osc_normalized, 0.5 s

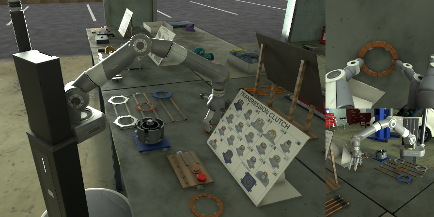R 528 -502 874, 1 0 -100, 100 -9 1, 88, tips 0 -58 176, 30 124 157, 0 53 178, -30 125 157. Base. Camera -611 -1086 1601, 69 57 -45, 64 -77 0

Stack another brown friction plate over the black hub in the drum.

[-0.025, 0.018, 0.059, 0.004, -0.005, -0.007, 0.05, 0.000, 0.038, -0.001, 0.000, -0.081, 0.064, 0.000, -0.049, -0.006, 0.000, -0.081, 0.065, 0.000, 0.000, 0.000]
